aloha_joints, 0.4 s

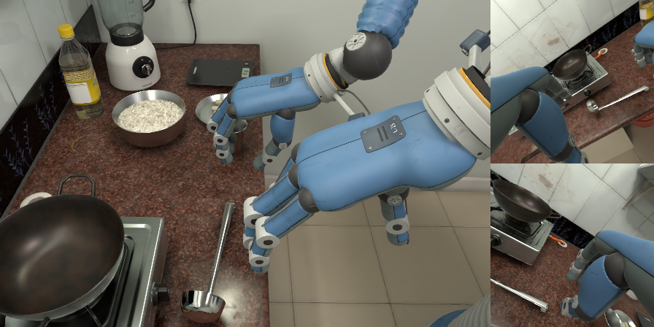R joints 114 26 45 99 -135 -52 107, 834 -192 178, 24 -4 -97, 96 -12 24, 43, tips 27 39 198, 37 107 200, 7 109 200, -22 108 194. L joints 152 -12 11 106 -35 -10 50, 716 105 312, 0 0 -100, -100 0 0, 154, tips 27 17 196, 37 -167 198, 7 -168 200, -22 -169 194. Torso joints 325. Camera 829 437 749, 0 -73 -69, -100 -1 1
[2.650, -0.205, 0.193, 1.852, -0.611, -0.166, 0.869, 1.00, 0.027, 0.017, 0.196, 0.037, -0.167, 0.198, 0.007, -0.168, 0.200, -0.022, -0.169, 0.194, 1.993, 0.453, 0.783, 1.730, -2.364, -0.905, 1.862, 0.28, 0.027, 0.039, 0.198, 0.037, 0.107, 0.200, 0.007, 0.109, 0.200, -0.022, 0.108, 0.194, 0.325]

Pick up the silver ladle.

[2.650, -0.202, 0.196, 1.852, -0.611, -0.170, 0.868, 1.00, 0.027, 0.017, 0.196, 0.037, -0.167, 0.198, 0.007, -0.168, 0.200, -0.022, -0.169, 0.194, 1.830, 0.291, 0.825, 1.537, -2.489, -0.958, 1.992, 0.19, 0.027, 0.045, 0.198, 0.037, 0.105, 0.200, 0.007, 0.106, 0.199, -0.022, 0.108, 0.194, 0.325]
